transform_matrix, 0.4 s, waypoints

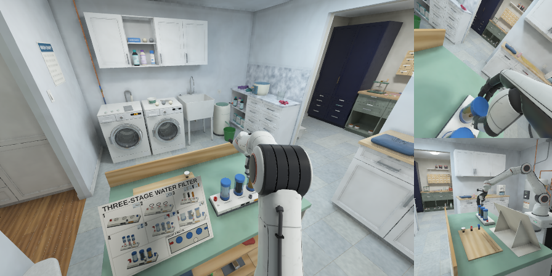R 685 -275 1018, 2 1 -100, 31 -95 0, 49, tips 21 29 176, 34 100 178, 9 99 177, -15 61 80, -31 59 72. Base. Camera 30 137 1644, 86 -18 -48, -20 -98 0
matrix: 0.949 0.314 0.018 0.685 0.314 -0.949 0.008 -0.275 0.019 -0.002 -1.000 1.018; gripper: 0.049; thumb: 0.021 0.029 0.176; index: 0.034 0.100 0.178; middle: 0.009 0.099 0.177; ring: -0.015 0.061 0.080; little: -0.031 0.059 0.072
base: 0.000 0.000 0.000

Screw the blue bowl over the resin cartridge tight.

matrix: 0.984 0.175 0.008 0.686 0.175 -0.984 0.007 -0.272 0.009 -0.005 -1.000 1.016; gripper: 0.035; thumb: 0.025 0.044 0.173; index: 0.033 0.091 0.177; middle: 0.009 0.090 0.176; ring: -0.015 0.061 0.079; little: -0.030 0.059 0.072
